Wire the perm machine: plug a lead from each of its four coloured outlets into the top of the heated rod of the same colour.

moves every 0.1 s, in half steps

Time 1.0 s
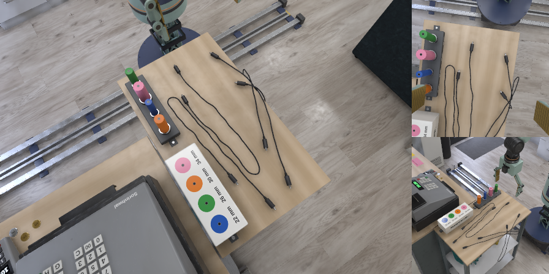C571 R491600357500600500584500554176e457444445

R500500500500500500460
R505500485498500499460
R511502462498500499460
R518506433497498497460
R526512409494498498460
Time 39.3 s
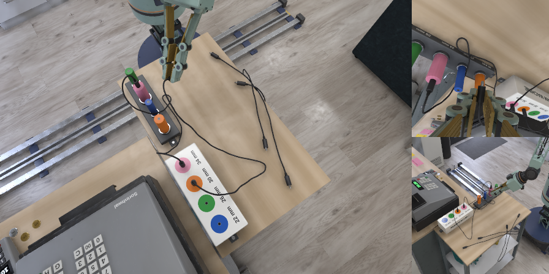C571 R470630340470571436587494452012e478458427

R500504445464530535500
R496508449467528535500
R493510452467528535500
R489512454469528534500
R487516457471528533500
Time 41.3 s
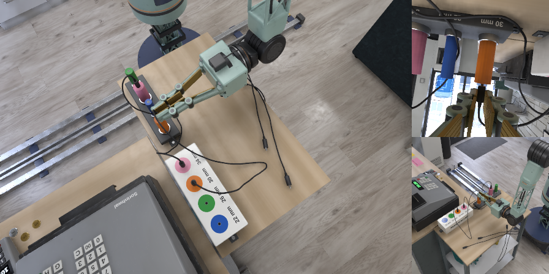C571 R463640318417511446555500416012e517517388

R500518500
R498516499
hold
hold
R500506500
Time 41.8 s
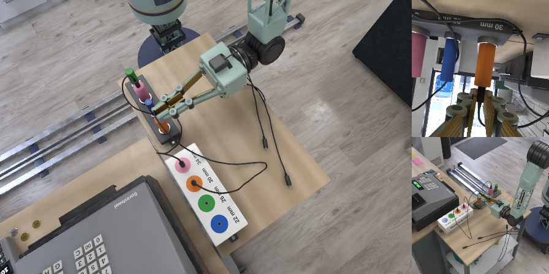C571 R463642318417511446555500416012e517518387

R500502500503500497514
R500500500
hold
hold
hold
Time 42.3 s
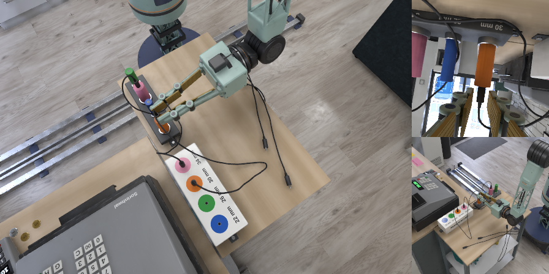C571 R463642318417513446555500416027e516516388

hold
hold
hold
R520498514502496501500
R540494527503490500500
R556488540500482487500
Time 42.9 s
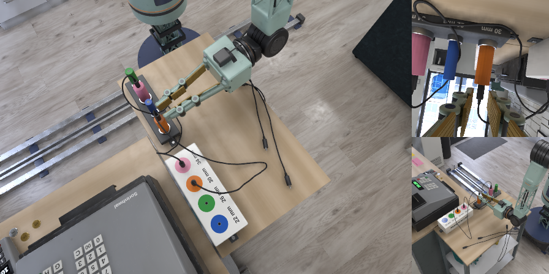C571 R469641322420514442559501419027e519515391

R554486541498476472500
R549484542497472458500
R544486538497474448500
R538486535500480442500
R536488531501486440500
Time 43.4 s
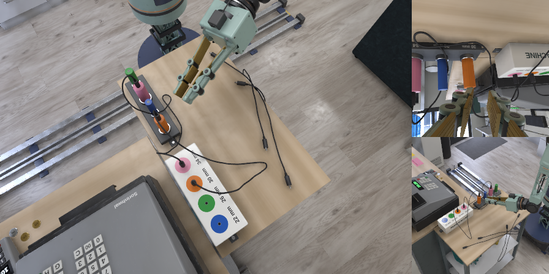C571 R480637332445538426570471434027e515491408

R535488530505490439500
R532490527506494437500
R532488527509498437500
R534490524512502437500
R533490526516504438500
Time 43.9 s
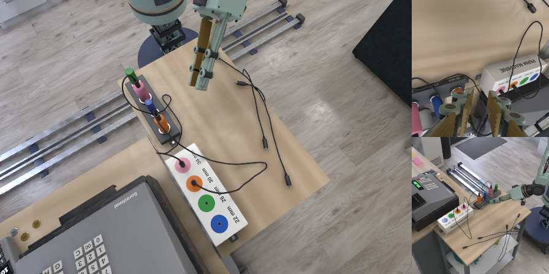C571 R489635340475563427547442433027e496468422

R533490526518506439500
R533492526522508440500
R536492526525510443500
R536492526529512448500
R540494524532512454500
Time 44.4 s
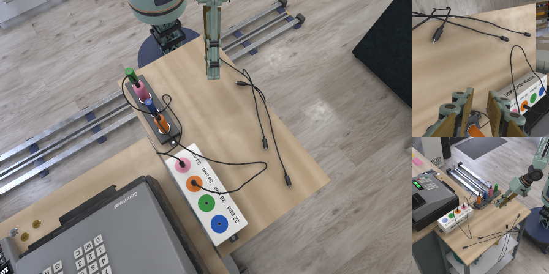C571 R498633347502581442511442419027e477455432

R537496521533510462500
R533496520532510472500
R534496519529508478500
R534496516527508481500
R528496511522504487500
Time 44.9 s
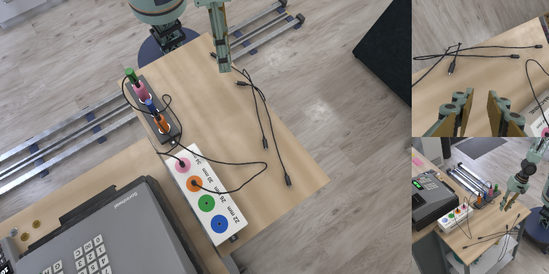C571 R506633353516591462493463407027e469451434

R522496505515502495500
R513494503511502499500
R512496505511504502500
R516496506511504502500
R518500507513504500500
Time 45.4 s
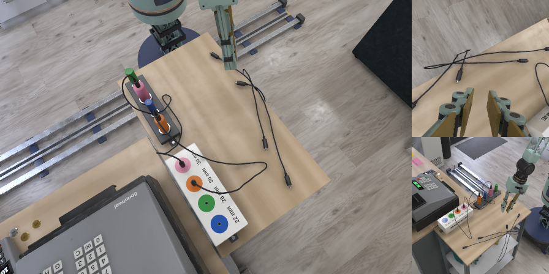C571 R510633354517594471491472405027e469452433

R516504509511504499500
R516502509511504499500
R525508516516504503500
R534518521522506511500
R542528525528508516500
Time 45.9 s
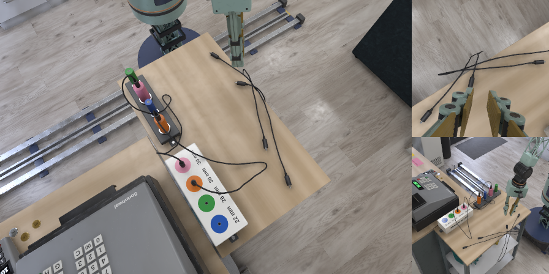C571 R516635359511598485487487402027e473454430

R533540517529510525500
R513554506525512529500
R500556494518510528500
R489544491512508523500
R491524492505506512500
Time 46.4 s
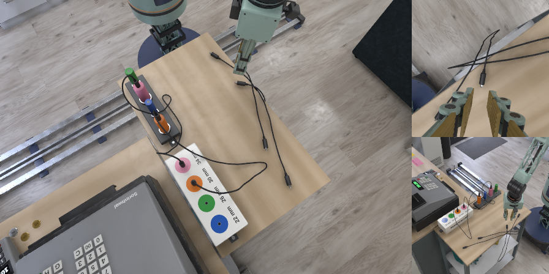C571 R518647359488599503479500402027e489468418

hold
R497500500
hold
R500502500500500500496
R510516498
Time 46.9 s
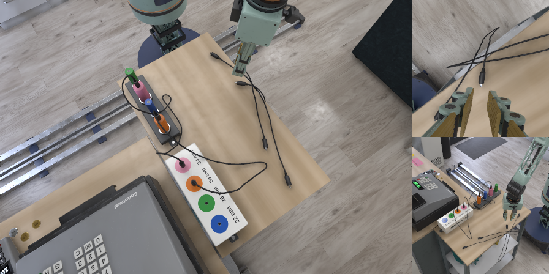C571 R518648359487599503478500402027e490469416

R522538495
R526560494
R524570494498502499500
R517566496
R510558498
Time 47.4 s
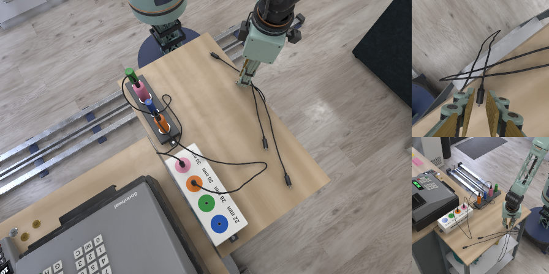C571 R523663358487599504477501403023e498479409

R504540498498500499500
R500524500
R500512500
hold
R500502500
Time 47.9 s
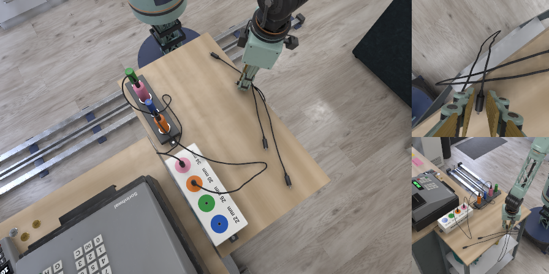C571 R524668358487599503477500403023e500483406

R500502500500500500490
R500502500500500500490
R500502500500500500490
R500502500500500500479
hold
hold
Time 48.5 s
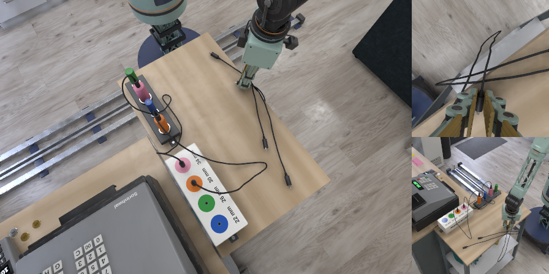C571 R524668358488599503477500403012e500483406

hold
hold
R498478496497504497500
R497456492492510491500
R492438482487520481500
R488438468484528473500
